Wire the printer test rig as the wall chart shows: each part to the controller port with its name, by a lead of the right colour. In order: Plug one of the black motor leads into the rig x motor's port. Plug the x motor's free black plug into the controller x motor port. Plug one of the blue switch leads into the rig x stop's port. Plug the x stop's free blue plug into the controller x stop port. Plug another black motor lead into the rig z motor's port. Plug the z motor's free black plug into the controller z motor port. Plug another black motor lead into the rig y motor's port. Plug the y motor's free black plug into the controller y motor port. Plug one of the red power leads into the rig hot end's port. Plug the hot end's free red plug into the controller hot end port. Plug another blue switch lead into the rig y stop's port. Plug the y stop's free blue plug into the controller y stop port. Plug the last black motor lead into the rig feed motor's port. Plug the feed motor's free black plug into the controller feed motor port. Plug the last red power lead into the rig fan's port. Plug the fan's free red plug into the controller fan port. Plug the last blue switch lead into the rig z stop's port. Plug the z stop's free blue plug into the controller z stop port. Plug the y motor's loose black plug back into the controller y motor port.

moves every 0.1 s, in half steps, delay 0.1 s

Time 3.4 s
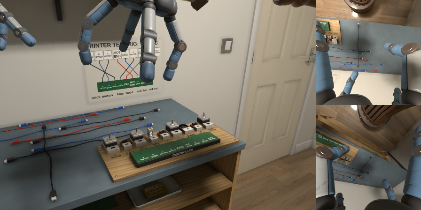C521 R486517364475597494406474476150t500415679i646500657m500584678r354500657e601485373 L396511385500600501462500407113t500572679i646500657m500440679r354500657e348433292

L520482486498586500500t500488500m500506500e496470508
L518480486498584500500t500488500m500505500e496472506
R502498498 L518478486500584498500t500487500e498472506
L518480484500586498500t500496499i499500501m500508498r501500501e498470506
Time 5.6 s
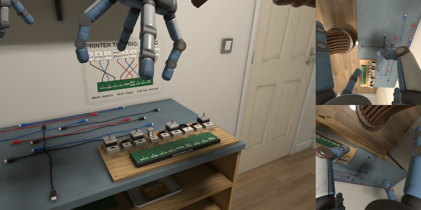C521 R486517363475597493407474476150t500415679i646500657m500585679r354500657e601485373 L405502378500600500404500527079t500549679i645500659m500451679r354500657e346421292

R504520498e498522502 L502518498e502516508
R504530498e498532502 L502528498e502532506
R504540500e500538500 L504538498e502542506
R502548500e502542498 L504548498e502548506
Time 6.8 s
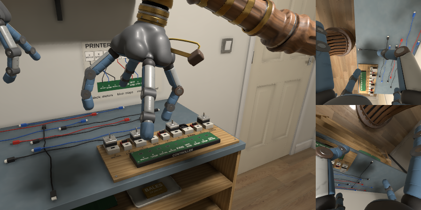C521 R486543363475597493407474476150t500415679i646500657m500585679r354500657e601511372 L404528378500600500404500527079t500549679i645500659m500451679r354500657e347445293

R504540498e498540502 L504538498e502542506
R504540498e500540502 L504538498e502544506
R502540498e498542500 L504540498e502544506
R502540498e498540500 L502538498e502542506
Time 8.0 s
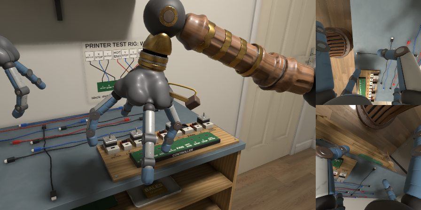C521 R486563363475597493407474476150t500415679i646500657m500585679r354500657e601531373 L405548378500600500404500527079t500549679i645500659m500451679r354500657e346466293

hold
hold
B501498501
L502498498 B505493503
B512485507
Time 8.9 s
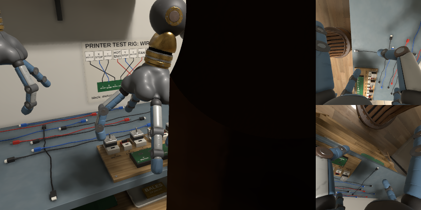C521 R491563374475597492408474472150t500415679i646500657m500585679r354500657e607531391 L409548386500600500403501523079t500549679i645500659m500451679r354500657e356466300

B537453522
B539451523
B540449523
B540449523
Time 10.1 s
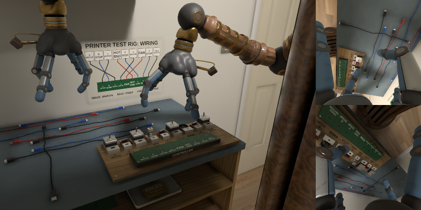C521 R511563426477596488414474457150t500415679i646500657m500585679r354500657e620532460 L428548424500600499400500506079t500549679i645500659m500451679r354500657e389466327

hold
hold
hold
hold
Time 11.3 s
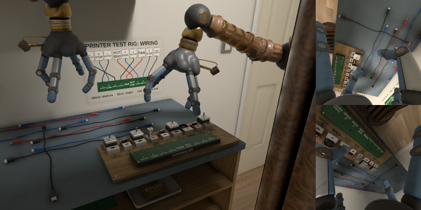C521 R513562432468594486416465459146t500417679i646500657m500583679r354500657e633529462 L431550428501600500400501493076t500548679i645500659m500452679r354500657e390468333

R539482555489508532500t500507500m500488500e627462470 L545524537500462500500t500489500m500513500
R537482553489508532500m500488500e621458464 L541524537500460500500t500489500m500513500
R541482559489508538500t500504500m500488500e625452452 L547528541502456500500t500489500m500513499
R547482567487508542500t500508500m500488500e623448444 L553530547502450502500t500488500m500513499
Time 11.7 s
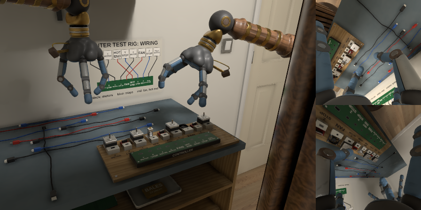C521 R520558444445582482425443467120t500428679i646500657m500568679r354500657e661521456 L441556437500600499407500463046t500534679i645500659m500468679r354500657e393474345

R551480573485510546500t500512500m500488500e605466430 L559532551500448502500t500489500m500506500
R555478581483512550500t500512500m500488500 L563536557500448500500t500495500m500505500
R556478587483512552500t500512500m500488500 L569540561502448500500t500498499m500504499
R556476591483514556500t500512500m500488500 L567542563502448500500t500491495i499500501m500517492r504500504
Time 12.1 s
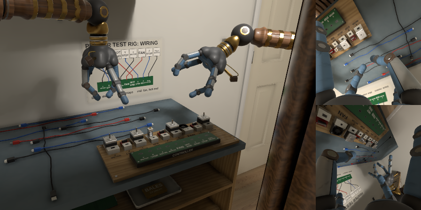C521 R530553460421557479447418479094t500440679i646500657m500553679r354500657e684516439 L453563449500600499429499430023t500521679i645500659m500478679r354500657e399483361

R556476593483514558500t500512500m500488500 L561550565502444500500t500498499i501500499m500503498r500500501e553546577
R554476589483514558500t500512500m500488500 L555556569502438500500t500492496i499500501m500511494r504500504e557546573
R543480573485512548500t500512500m500488500e445574447 L551560579502428500500t500488493i495500504m500515490r505500504e567552573
R531484551489508536500t500512500m500488500e456546477 L546560589502420502500t500487493i491500507m500518489r509500507e575554575
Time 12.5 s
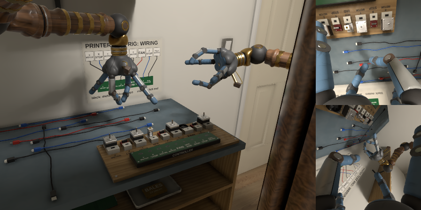C521 R543546483402512484488401497061t500457679i646500657m500538679r354500657e678539413 L469576466500600499473499404005t500514675i644500660m500490674r357500660e414497382

R516490526496504520500t500512500m500488500 L552552597504420502500t500508505i503500497m500488507r496500496e585544580
R504496506t500512500m500492500 L558540595504424500500t500510506r494500495e587534578
Rt500512500m500494500 L547526575504438500500e573522561
Rt500504498i499500501m500493497r501500501 L531514551504458502500r496500497
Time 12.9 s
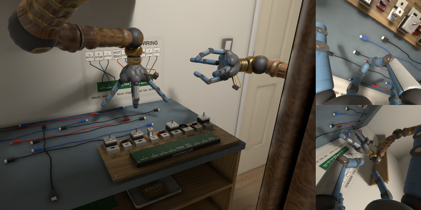C521 R546544488401500487500400500034t500472679i646500657m500525679r354500657e675543411 L481588487501600498532498405013t500518678i644500659m500484677r361500664e432504399

Rt500514492i495500505m500476487r505500505 L514504524506480502500r495500496
Rt500504498i499500501m500495497r501500501 Lr495500496
Rt500514494i496500504m500484491r504500504 Lr496500496
Rt500519489i495500504m500477483r505500504
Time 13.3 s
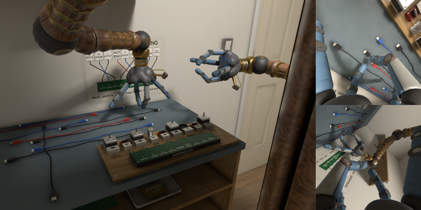C521 R546544488401500487500400500009t500483675i644500660m500511673r356500660e675543411 L484589492499600499545500411018t500519679i645500658m500481679r356500660e435505401

Rt500523485i492500506m500471477r508500506
Rt500488507i504500496m500517510r496500496
Rt500487508m500519511 L500498498
Rt500487506
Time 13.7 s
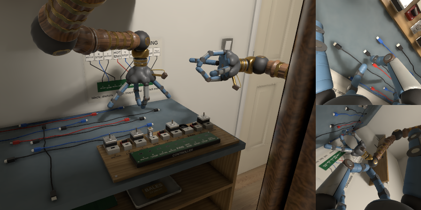C521 R546544488401500487500400500001t500487674i641500662m500508671r359500662e675543411 L484589493500600500544500410018t500519679i645500658m500481679r354500658e435505401

R496498496t500496501
R494498494 L494498496
Rt500501500m500501500
Rm500499500
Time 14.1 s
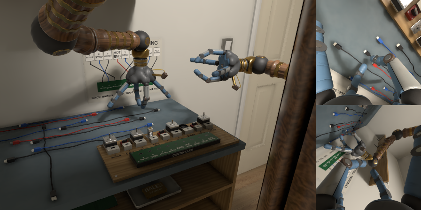C521 R545544488401500487500400500024t500479678i645500658m500522679r355500658e674543411 L483589493499600500544500410018t500519679i645500658m500481679r354500657e435505400

Rm500499500
hold
L500504498t500503500m500496500
L498520498500498498500
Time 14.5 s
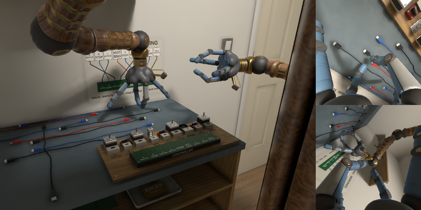C521 R545544488401500487500400500023t500479678i645500658m500522679r355500658e674543411 L483589493500600500544500410020t500520679i645500658m500481679r354500657e435505401

L498534498500496498500
L496538498500496500500
L498538496
L498538496e514512502
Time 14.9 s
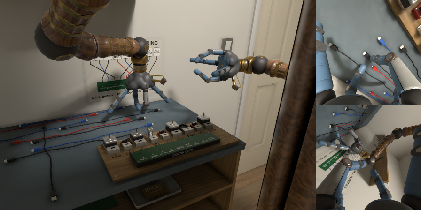C521 R545544488401500487500400500023t500479678i645500658m500521679r355500658e674543411 L483597493500600499546499411025t500522679i645500658m500478679r354500657e437509400

L500536496502498500500e512508504
L500528498e512510504
L500518498
L498510496
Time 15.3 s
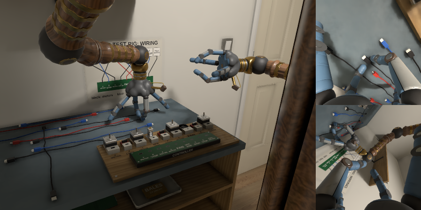C521 R545544488401500487500400500023t500479678i645500658m500521679r355500658e674543411 L483605493500600500547500412025t500522679i645500658m500477679r354500657e439512400

L498506496
hold
hold
Lt500499500
Lt500495500m500504500
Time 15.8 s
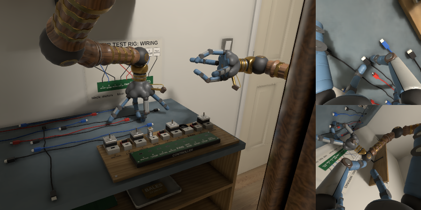C521 R545544488401500487500400500023t500479678i645500658m500521679r355500658e674543411 L483605492500600500547500412025t500522679i645500658m500478679r354500657e440512400

L500502498
Lt500496500m500504500
Lt500496500m500504500
Lt500496500m500504500
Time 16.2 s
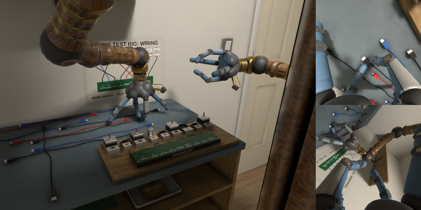C521 R545544488401500487500400500023t500479678i645500658m500521679r355500658e674543411 L483605493500600500547500412016t500517679i645500658m500481679r354500657e440512400

Lt500496500m500504500
Lt500499499m500502499
L498502496t500496497i497500502m500507496r503500503
Lt500492495i492500506m500512493r507500506
Lt500491495m500514492r508500506
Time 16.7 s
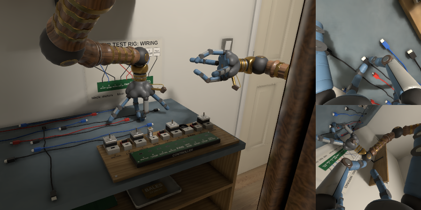C521 R545544488401500487500400500023t500479678i645500658m500521679r355500658e674543411 L483605493500600500547500412011t500515678i643500659m500484678r355500659e440512400

Lt500491495i492500506r508500506
Li492500506r508500506
Li492500505r508500505
Li492500505r508500505
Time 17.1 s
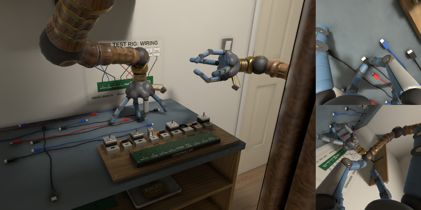C521 R545544488401500487500400500023t500479678i645500658m500521679r355500658e674543411 L483606492500600500547500412010t500514678i635500666m500484678r364500665e440512400

Li492500505r508500505
L498490498i493500504r508500505
L498478498i493500504r508500505
L496452488i493500504r509500504
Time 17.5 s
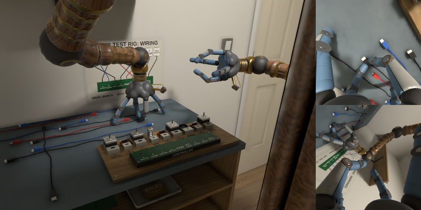C521 R545544488401500487500400500023t500479678i645500658m500521679r355500658e674543411 L483604493500600500547500412010t500514678i625500672m500484678r375500673e439511400

L493426472
L481414446i494500503r505500502e445474467
L470418417e431476447
R478502486 L456424401e427482431
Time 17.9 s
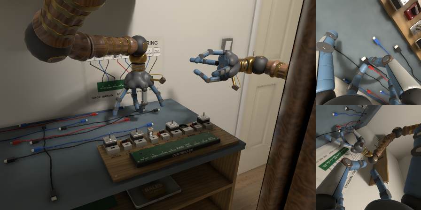C521 R545544488401500487500400500023t500479678i645500658m500521679r355500658e674543411 L481591487500600501547501412010t500514678i619500676m500484678r383500676e431508395

R449510471 L446430401498502500500e429482423
R419518457 L432428411496504500500e433474425
R401524448 L419428423e439468427
R391526442 L411426432496502500500e445464429
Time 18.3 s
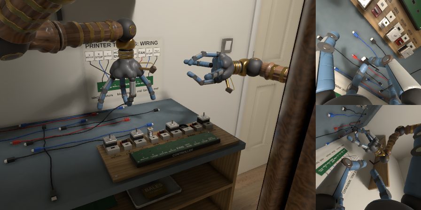C521 R532547481401500486500400500023t500479678i646500658m500521679r354500658e668547411 L467573464499600501545502411010t500514678i616500677m500485678r384500677e411502372

R389528440 L411422440e449458431
R389528438 L427432453e461462445
R389526438 L447452465e475472464
R389528440 L470472481
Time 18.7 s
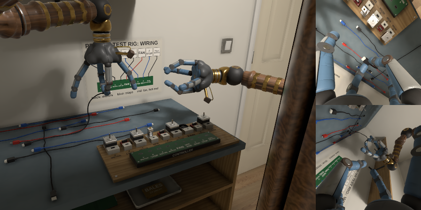C521 R510552470401499486501400500023t500479678i646500658m500521679r354500658e660552412 L451559453500600501545501411010t500514678i616500677m500485678r384500677e403496361

R391528444
R391520454e428522517 L500498498498500500500
R393508468e424518525
R400504478e422516523
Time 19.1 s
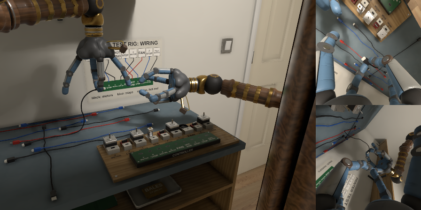C521 R485558458401499486501400500023t500479678i646500657m500521679r354500658e644558413 L447556451500600500545500411010t500514678i616500677m500485678r384500677e401494358

R414502484e428512519
R426498489
R432498491e428514495
R434498491e420520473
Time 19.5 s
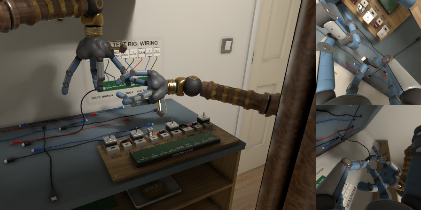C521 R465559454401500486500400500023t500479678i646500657m500521679r354500658e628561417 L447556451500600500545500411010t500514678i616500677m500485678r384500677e401494358

R450498493e434516473
R466500495
R484500498
R496498500
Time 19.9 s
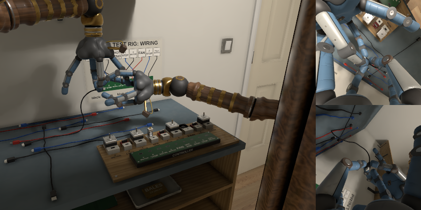C521 R452559452401500486500400500023t500479678i646500657m500521679r354500658e615564414 L447556451500600500545500411010t500514678i616500677m500485678r384500677e401494358

hold
R504498500
hold
hold
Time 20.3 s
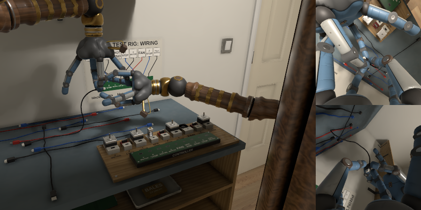C521 R451559452401500487500400500023t500479678i646500657m500521679r354500658e614564414 L447556451500600500545500411010t500514678i616500677m500485678r384500677e401494358

hold
hold
R506498500 L504498500
R508498502 L506498500
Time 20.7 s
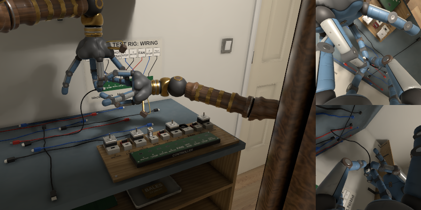C521 R451559452401500487500400500023t500479678i646500657m500521679r354500658e614564414 L447556451500600500545500411010t500514678i616500677m500485678r384500677e401494358

hold
hold
hold
hold
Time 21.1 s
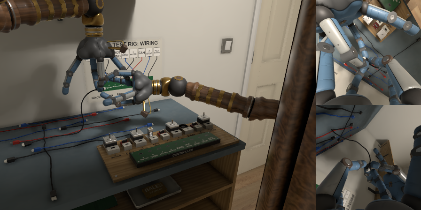C521 R452559453401500487500400500023t500479678i646500657m500521679r354500658e614564414 L447556451500600500545500411010t500514678i616500677m500485678r384500677e401494358

hold
hold
hold
hold
